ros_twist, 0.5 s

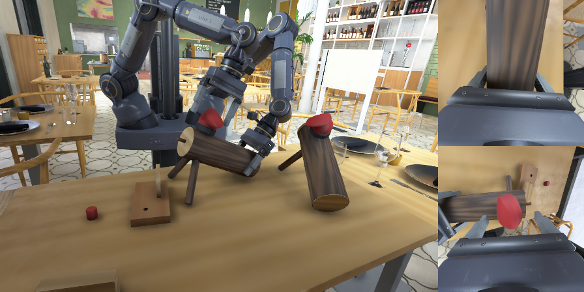R 462 49 1022, 8 -42 -90, 13 -89 43, 102. L 447 156 848, 9 -63 -77, -99 -14 0, 90. Base. Camera 1088 -156 1188, -87 32 -36, 33 94 5

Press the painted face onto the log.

right_twist: {linear: {x: 0.011, y: -0.091, z: 0.156}, angular: {x: 0.60, y: -0.31, z: -1.07}}
right_gripper: {position: 0.110}
left_twist: {linear: {x: 0.000, y: 0.000, z: 0.000}, angular: {x: 0.00, y: 0.00, z: 0.00}}
left_gripper: {position: 0.080}
cmd_vel: {linear: {x: 0.000, y: 0.000}, angular: {z: 0.000}}
